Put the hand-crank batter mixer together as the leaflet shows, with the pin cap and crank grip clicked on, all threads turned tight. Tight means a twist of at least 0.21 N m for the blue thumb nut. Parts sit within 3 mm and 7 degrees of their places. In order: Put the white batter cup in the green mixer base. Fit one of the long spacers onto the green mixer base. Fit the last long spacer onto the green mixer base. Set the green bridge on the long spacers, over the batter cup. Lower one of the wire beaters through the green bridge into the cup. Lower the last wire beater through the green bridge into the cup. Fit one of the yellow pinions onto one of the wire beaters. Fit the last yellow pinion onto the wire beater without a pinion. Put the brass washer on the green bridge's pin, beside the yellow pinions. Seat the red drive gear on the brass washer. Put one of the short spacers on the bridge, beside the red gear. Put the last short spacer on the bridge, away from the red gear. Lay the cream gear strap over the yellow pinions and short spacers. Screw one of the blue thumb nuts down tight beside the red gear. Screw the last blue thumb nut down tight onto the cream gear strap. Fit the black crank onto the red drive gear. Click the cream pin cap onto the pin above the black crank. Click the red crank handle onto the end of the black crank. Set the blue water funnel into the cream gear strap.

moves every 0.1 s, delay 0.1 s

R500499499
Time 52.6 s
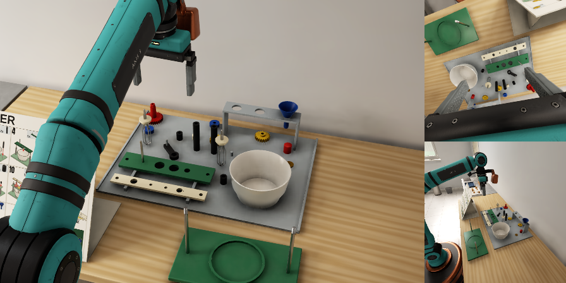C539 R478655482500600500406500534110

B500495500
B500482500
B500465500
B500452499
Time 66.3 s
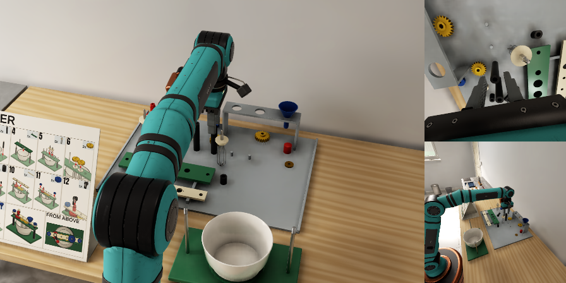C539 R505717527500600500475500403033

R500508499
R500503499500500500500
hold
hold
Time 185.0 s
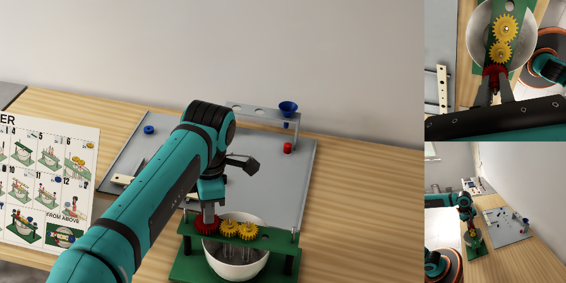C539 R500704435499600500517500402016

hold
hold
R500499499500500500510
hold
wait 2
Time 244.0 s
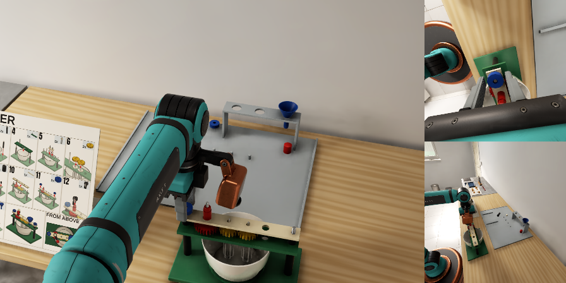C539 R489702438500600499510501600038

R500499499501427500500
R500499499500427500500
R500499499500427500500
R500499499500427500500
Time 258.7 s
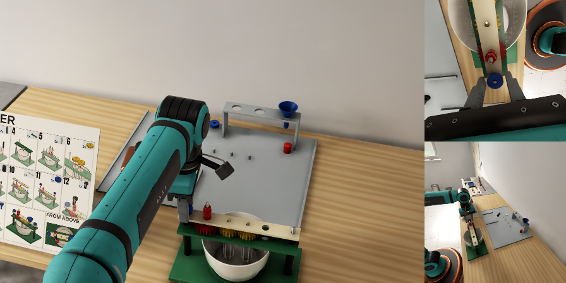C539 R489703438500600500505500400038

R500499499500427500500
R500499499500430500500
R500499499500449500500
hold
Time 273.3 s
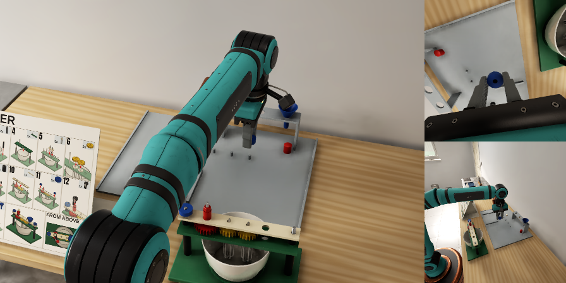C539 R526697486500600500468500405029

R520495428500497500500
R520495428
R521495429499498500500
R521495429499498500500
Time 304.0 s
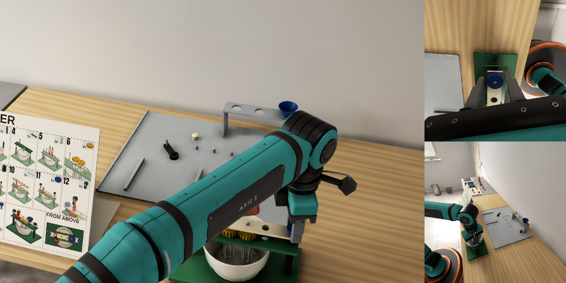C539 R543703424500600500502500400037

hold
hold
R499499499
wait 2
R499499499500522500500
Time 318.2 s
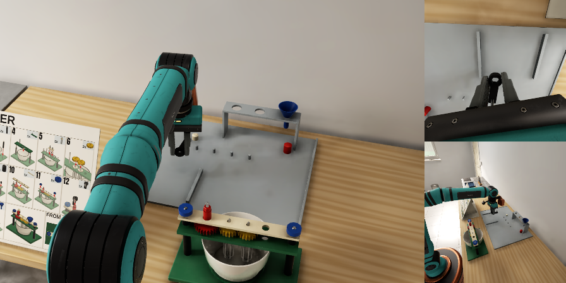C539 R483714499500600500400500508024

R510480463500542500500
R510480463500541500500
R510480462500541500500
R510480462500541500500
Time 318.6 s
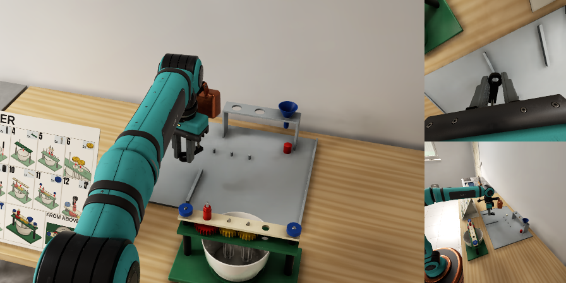C539 R487707486500600501418500557024

R510481462500541500500
R510480463499541500500
R510480463499541500500
R510480463499542500500
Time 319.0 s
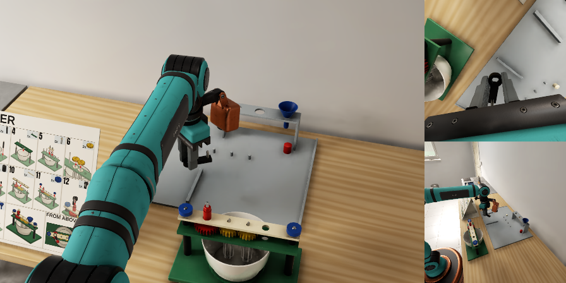C539 R490702475500600501447499585024

R510481462500541500500
R510481462500541500500
R510480463500541500500
R510480463499542500500
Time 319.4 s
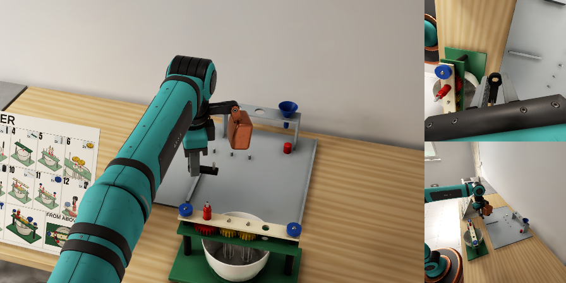C539 R493696463500600501491499600024

R510480463499542499500
R510481463499541499500
R509481462500541499500
R510481463500541500500
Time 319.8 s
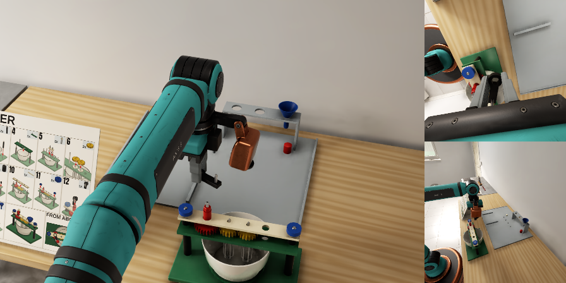C539 R497690450501600500542500591024

R510480463500541500500
R509483465500540500500
R508494470499534500500
R505507476499525500500
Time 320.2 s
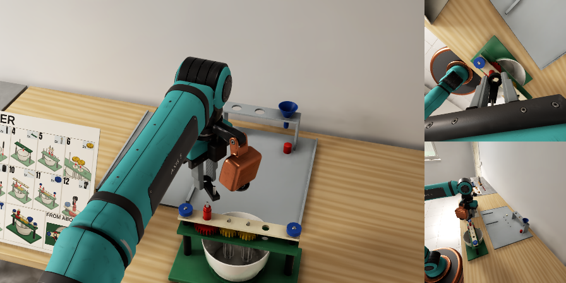C539 R499685440500600500575500567024

R503516485499515500500
R501520493500507500500
R501514497
R500508499
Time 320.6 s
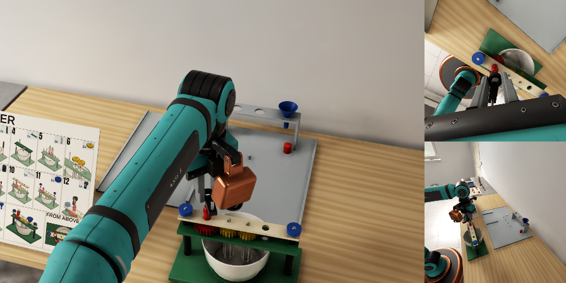C539 R500690435500600500585500552024

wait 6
R499499499
hold
hold
R499500499
R499502499500501500500
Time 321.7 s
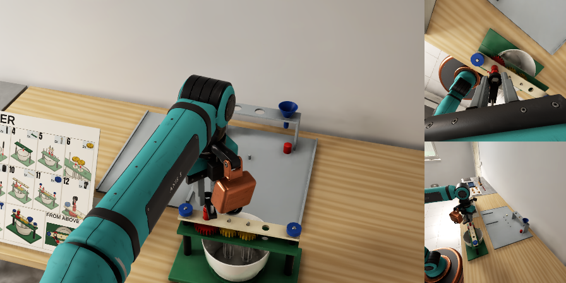C539 R500691435500600500585500552024

R499504499500502500500
R499505499
R499505499
R499505499
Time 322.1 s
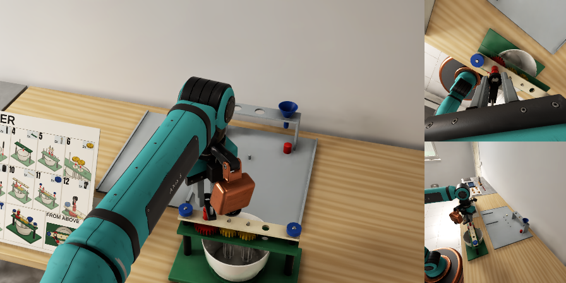C539 R500692435500600500586500551024

R499506499
R500506499
R500506499
R500505499
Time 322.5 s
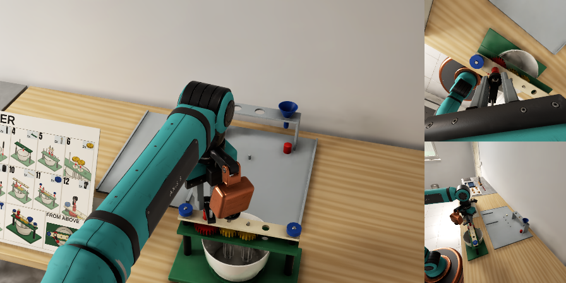C539 R500695435500600500586500551024

R500505499
R499505499
R499504499
hold
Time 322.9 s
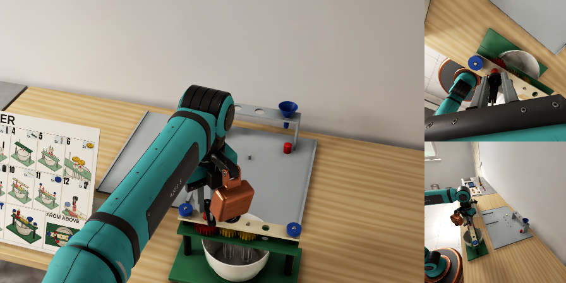C539 R500697435500600500586500551024

hold
hold
R500500499500497500500
R500501499500494500500
R500502499500492500500
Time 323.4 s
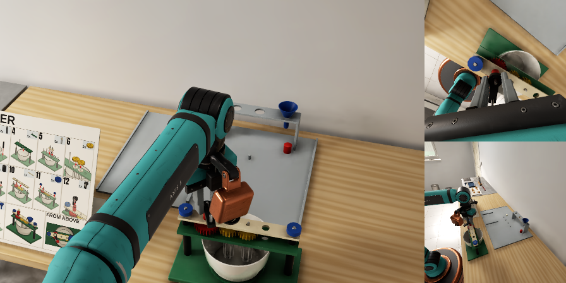C539 R500697435500600500585500552024

R500501499500492500500
R500500499500494500500
hold
hold
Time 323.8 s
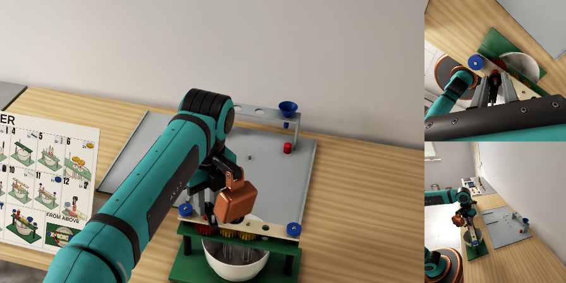C539 R500698435500600500581500559024

hold
R499499499500500500511
hold
hold
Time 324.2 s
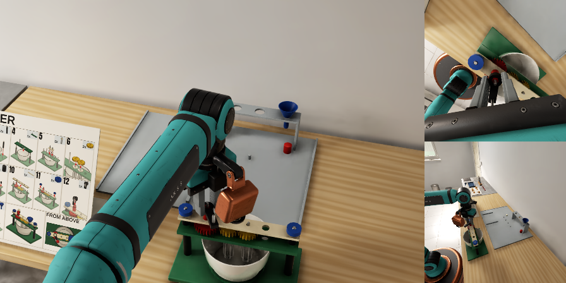C539 R500698435500600499580500559035

hold
hold
R500499499
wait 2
R500491499
R500482500501499500500
R499473505501495500500
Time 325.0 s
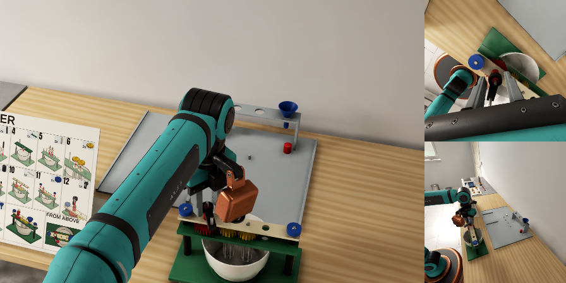C539 R500697435500600499580500559035

R498472511500489500500
R497482521500478500500
R497496530500468500497
R496507537500461500500
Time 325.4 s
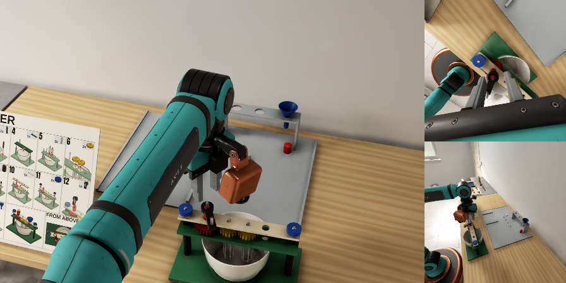C539 R500689440500600500571500570034

R496511540500458500500
R496512541500457500500
R495512541501457500500
R496512541501457500500
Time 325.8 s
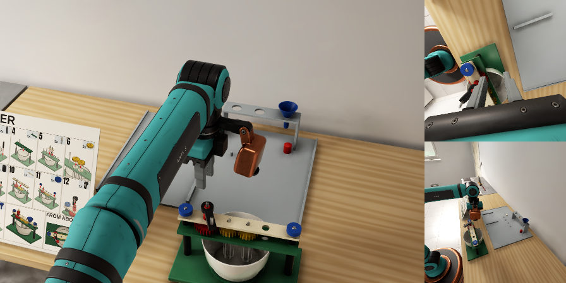C539 R499693453500600499531501595032

R495513541501457500500
R496513540500457500500
R496513541500457500500
R496512541500457501500
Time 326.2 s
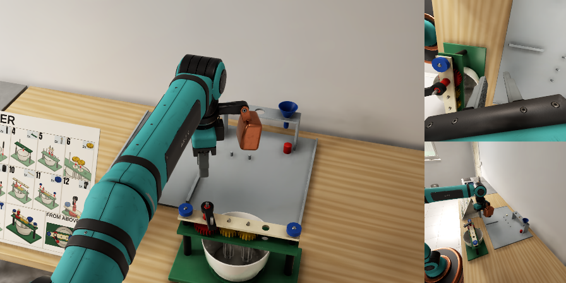C539 R498698468500600499477501597032

R495513541501457501500
R496513541501457501500
R496513540501457500500
R496512541501457500500
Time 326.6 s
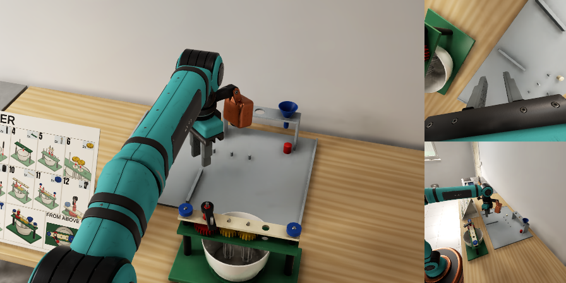C539 R496702482500600500434500575032

R496512541500457500500
R496512541500457500500
R496513541500457500500
R495513541501457500500
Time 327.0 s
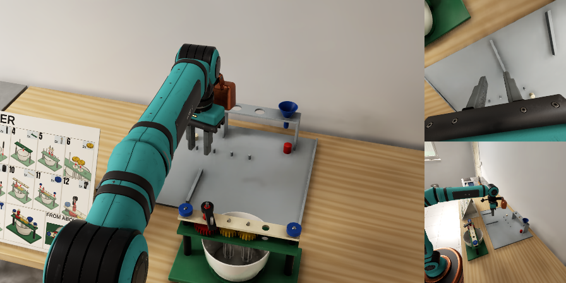C539 R495707495500600499407501536032

R496513541501457501500
R496512541501457501500
R497512540500457501500
R496513540500457500500
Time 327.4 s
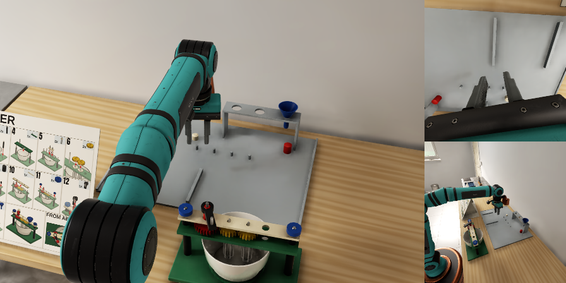C539 R494711507500600500400500494032

R496512541500457500500
R496513541500457500500
R496512541500457500500
R496513541500457500500
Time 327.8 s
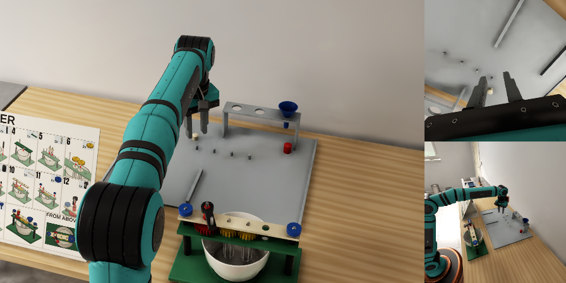C539 R493715521500600499414500448032

R496512540501457500500
R496512540501457501500
R497513538500458501500
R497519532500465500500
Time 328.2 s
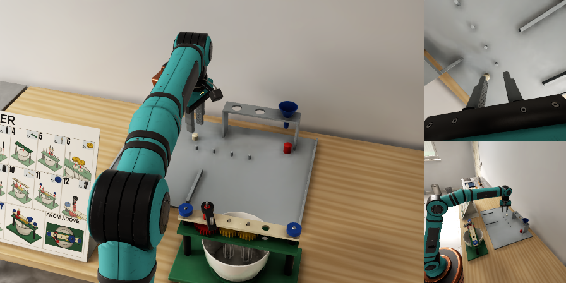C539 R492720536500600500454500411032

R498525524500475500500
R499527513501486500500
R500524505
R501516501
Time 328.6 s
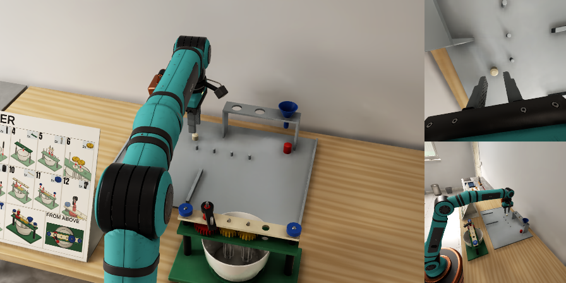C539 R491728542500600500474500403032

R500508499500499500500
hold
hold
hold
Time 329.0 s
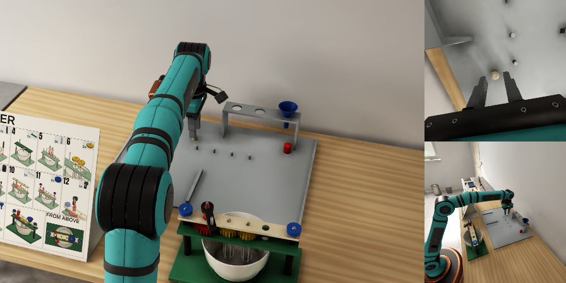C539 R491731542500600500476500403032

hold
hold
hold
R502498499
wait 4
R500504498
R500510498
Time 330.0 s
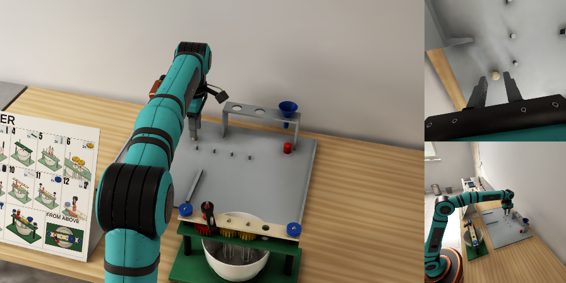C539 R491731542500600500476500403032

R500514498
R500514498
R500510499
hold
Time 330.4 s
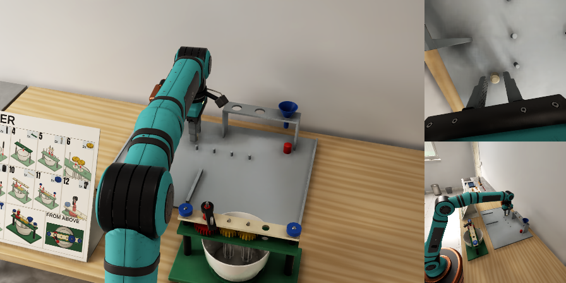C539 R491735542500600500476500403032

hold
hold
R501498498500501500468
hold
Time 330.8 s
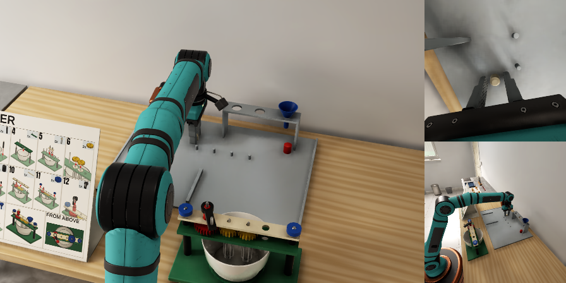C539 R491736542500600500475500403032

hold
hold
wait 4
R500490499
R500481498
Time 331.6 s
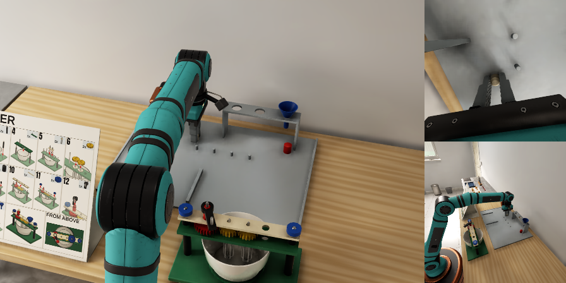C539 R491736542500600499475500403017

R501467490
R502459479
R504459460
R506464444
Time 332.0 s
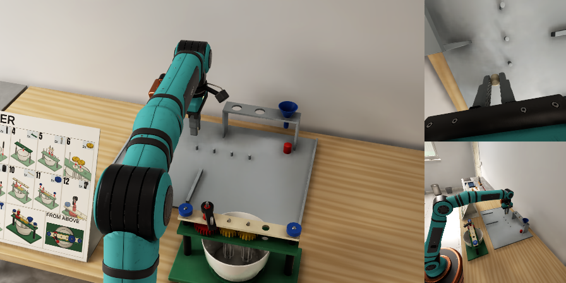C539 R492727539500600500475500403017

R507470433
R507472428
R507473427
R507473427
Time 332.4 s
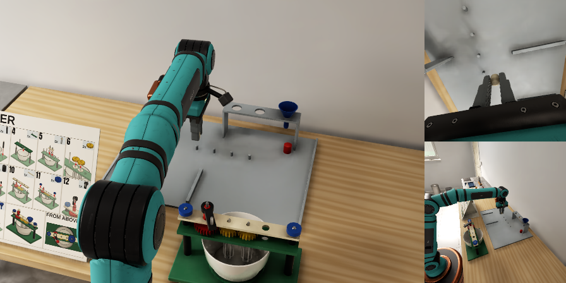C539 R494716515500600500475500403017

R507472428
R506472428
R507472428
R506473427
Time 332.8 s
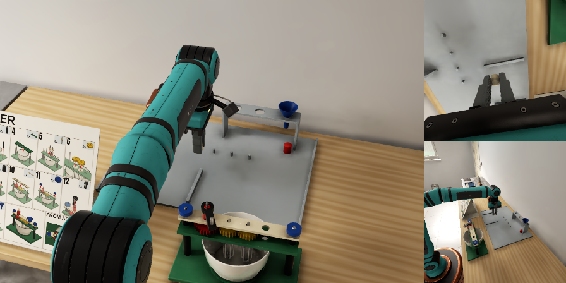C539 R496707492500600500475500403017

R506473427
R507473428
R507472428
R507472428
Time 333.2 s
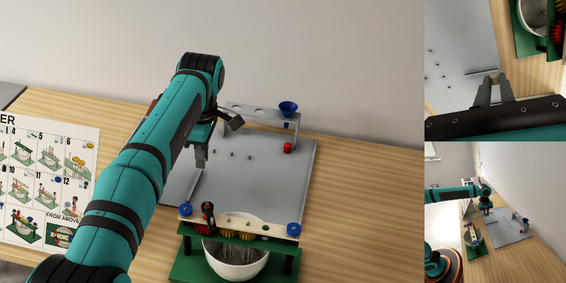C539 R497700472500600500475500403017

R506472428
R506473429
R506476433
R505480440
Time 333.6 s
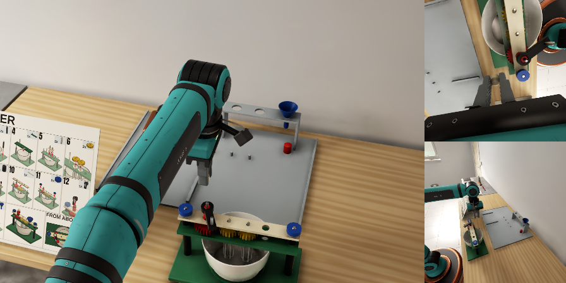C539 R500690446500600500475500403017

R503493457
R502505476
R501510491
hold
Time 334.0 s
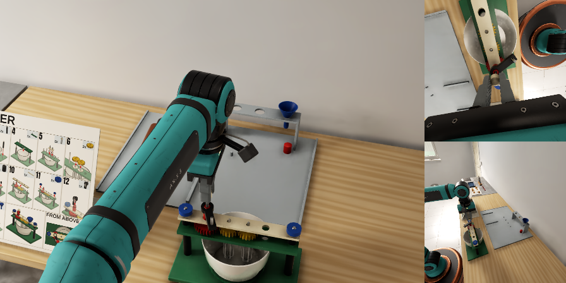C539 R500690435500600500475500403017

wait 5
R499499499
hold
hold
R499500499
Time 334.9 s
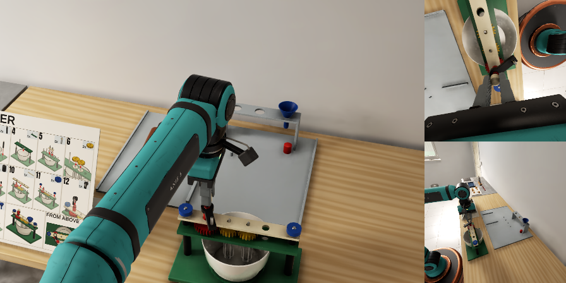C539 R500691435500600500475500403017

R498502499
R498504500
R499505499
R499505499
R500505499
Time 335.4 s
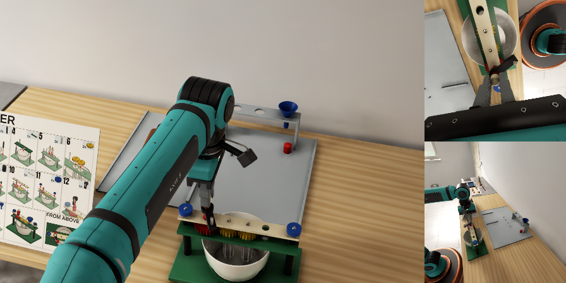C539 R500692435500600500475500403017

R499505499
R499505499
R499504499
R499502499501499500500
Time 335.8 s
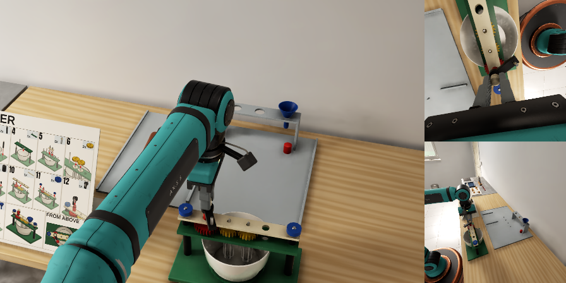C539 R500694435500600499475499403017

hold
hold
R499499499500500500500
hold
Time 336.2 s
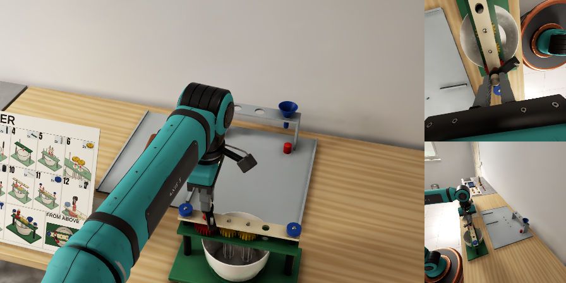C539 R500695435501600500475500403017

hold
R499502499
R499505499
R499508499
R499509500
R499510500
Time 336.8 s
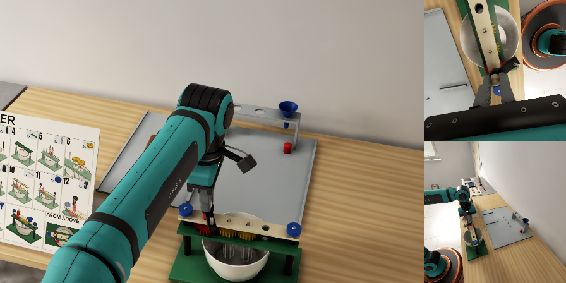C539 R500695435501600500475500403017

R499508499
R499503499
R499499499
R499498499
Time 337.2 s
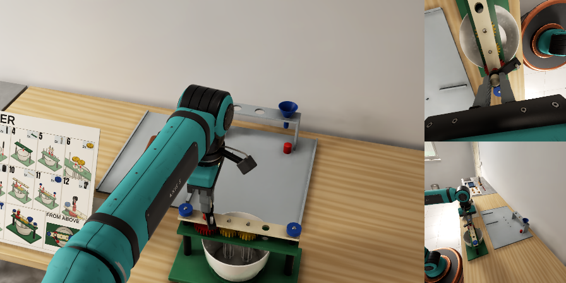C539 R500696435501600500475500403017

hold
hold
hold
R499498499500500500510
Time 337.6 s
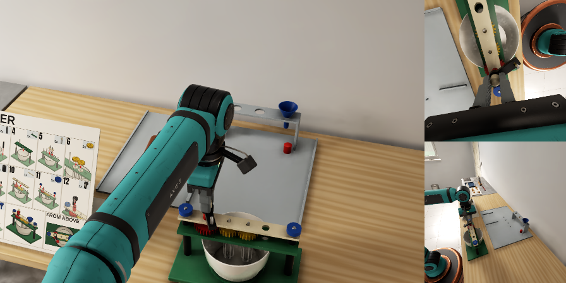C539 R500696435501600500475500403017

hold
hold
hold
hold
hold
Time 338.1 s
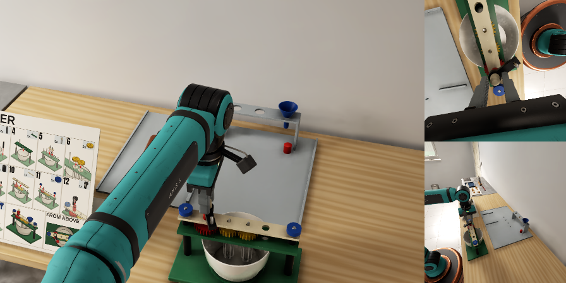C539 R500695435501600500475500403027

R500491499
R501482500
R504474506501497499500
R509473515501494497500
R518486531502487495500
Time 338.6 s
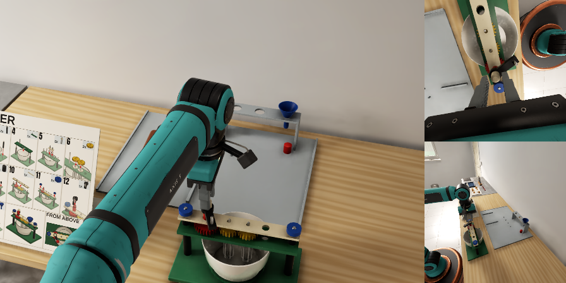C539 R500691436501600500476500403027

R527502546503482492507
R534516557504477490500
R536521561504476489500
R536521562504475489500
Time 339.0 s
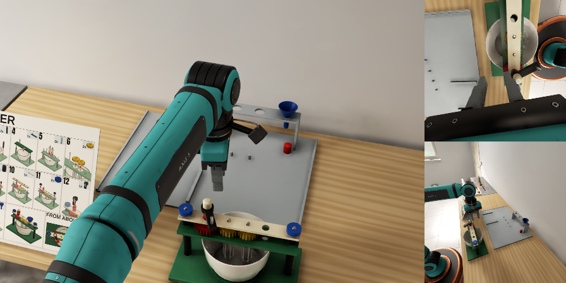C539 R508690448507600503493504400034

R536521562504475489500
R536522562504475489500
R536522562505475489500
R536522562505475489500
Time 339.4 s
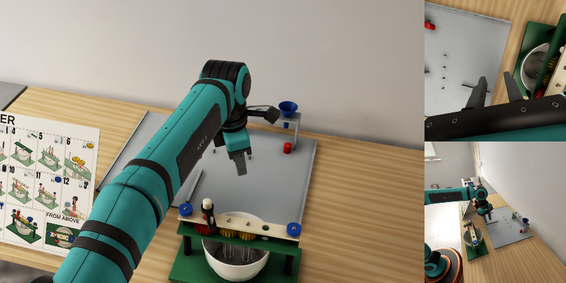C539 R520697468517598510521507403034

R536522563505475489500
R536521563505475489500
R536521563505475489500
R535521563505475489500
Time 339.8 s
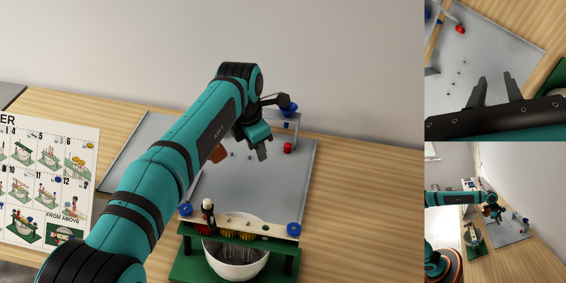C539 R532704489524595521548507413034

R535521563505475489500
R533523560504476489500
R531525556504478490500
R527532546503484492500
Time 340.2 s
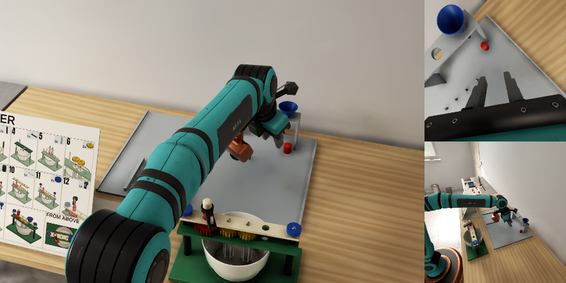C539 R543712509528591532571503430034

R522536536
R516535524
R510527515
R505516507
